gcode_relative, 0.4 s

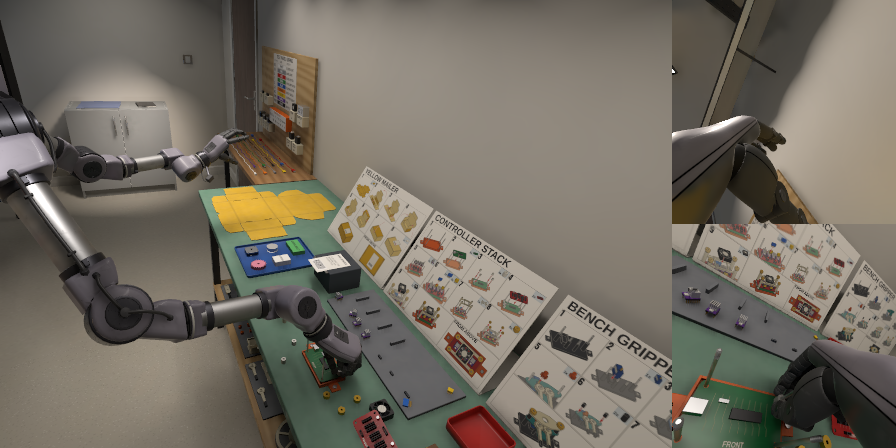R 462 -635 29, -1 1 -100, 73 -69 -1, 5, tips 15 35 124, 21 56 126, 5 54 124, -12 43 56, -28 40 51. L 817 217 288, 97 4 -23, -23 26 -94, 96, tips 15 12 123, 26 -105 124, 5 -106 125, -16 -106 122, -40 -102 103. Base. Camera -76 -1029 727, 69 57 -44, 66 -75 7

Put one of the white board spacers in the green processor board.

T1 G91 G1 X0.0 Y0.0 Z0.0 A0.0 B0.0 C0.0 S10.4
T1 M100 (thumb) -0.2 -3.9 0.2
T1 M100 (index) 0.2 4.6 1.1
T1 M100 (middle) 0.0 3.3 0.1
